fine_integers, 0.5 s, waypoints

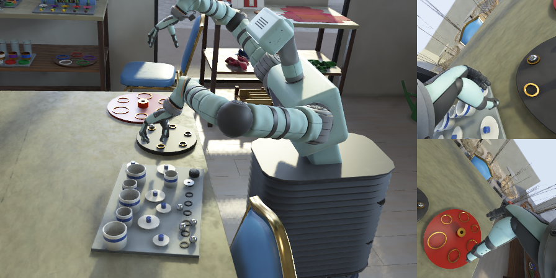R 555 -335 274, 0 0 -100, 100 0 0, 81, tips 13 -10 103, 18 89 104, 3 90 105. L 608 64 84, 0 -1 -100, -100 0 0, 32, tips 13 -17 105, 18 -62 105, 3 -61 105. Base. Camera 675 1303 765, -17 -86 -48, -99 16 7
55546,-33514,27362,-22192,-22206,18,8060,1261,-1034,10330,1783,8898,10428,338,8962,10528,60817,6373,8389,22253,-22168,105,3220,1284,-1668,10494,1779,-6151,10526,305,-6145,10507,0,0,0

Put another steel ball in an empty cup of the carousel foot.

55553,-33494,27363,-22199,-22208,31,8060,1258,-1031,10331,1785,8896,10429,337,8960,10529,58390,19213,8968,27596,-15061,-32,3260,1302,-1644,10444,1783,-6205,10531,310,-6135,10503,-1,-3,-1
